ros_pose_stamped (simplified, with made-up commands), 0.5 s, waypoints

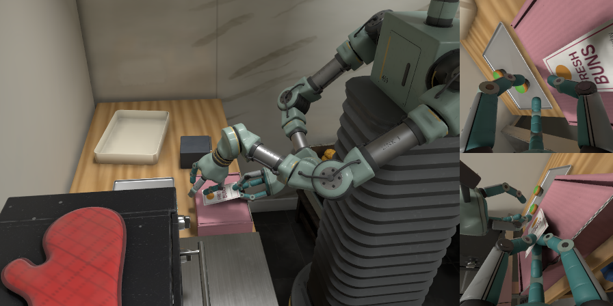R 525 -14 89, 97 0 -26, -26 0 -97, 0, tips 0 -7 146, 5 4 146, -6 4 146. L 649 -12 105, 44 -25 -86, -89 2 -46, 44, tips 0 29 146, 26 -15 147, -26 -15 146. Base. Camera 697 952 870, -12 -83 -55, -99 13 3
right_pose: {position: {x: 0.5252, y: -0.0136, z: 0.0887}, orientation: {x: -0.560, y: 0.562, z: -0.431, w: 0.431}}
right_gripper: {position: 0.0000}
right_thumb: {thumb_x: 0.0000, thumb_y: -0.0073, thumb_z: 0.1461}
right_index: {index_x: 0.0052, index_y: 0.0037, index_z: 0.1457}
right_middle: {middle_x: -0.0056, middle_y: 0.0039, middle_z: 0.1456}
left_pose: {position: {x: 0.6493, y: -0.0123, z: 0.1047}, orientation: {x: -0.653, y: 0.711, z: -0.249, w: 0.079}}
left_gripper: {position: 0.0436}
left_thumb: {thumb_x: 0.0000, thumb_y: 0.0293, thumb_z: 0.1463}
left_index: {index_x: 0.0262, index_y: -0.0152, index_z: 0.1466}
left_middle: {middle_x: -0.0258, middle_y: -0.0149, middle_z: 0.1463}
base: {forward: 0.0000, left: 0.0000, turn_left: 0.000}

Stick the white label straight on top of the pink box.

right_pose: {position: {x: 0.5262, y: -0.0137, z: 0.0895}, orientation: {x: -0.560, y: 0.562, z: -0.431, w: 0.431}}
right_gripper: {position: 0.0098}
right_thumb: {thumb_x: 0.0000, thumb_y: 0.0086, thumb_z: 0.1366}
right_index: {index_x: -0.0132, index_y: -0.0078, index_z: 0.1314}
right_middle: {middle_x: 0.0132, middle_y: -0.0073, middle_z: 0.1317}
left_pose: {position: {x: 0.6493, y: -0.0123, z: 0.1000}, orientation: {x: -0.653, y: 0.711, z: -0.249, w: 0.079}}
left_gripper: {position: 0.0439}
left_thumb: {thumb_x: 0.0000, thumb_y: 0.0296, thumb_z: 0.1464}
left_index: {index_x: 0.0264, index_y: -0.0154, index_z: 0.1467}
left_middle: {middle_x: -0.0261, middle_y: -0.0150, middle_z: 0.1464}
base: {forward: 0.0001, left: 0.0000, turn_left: 0.000}
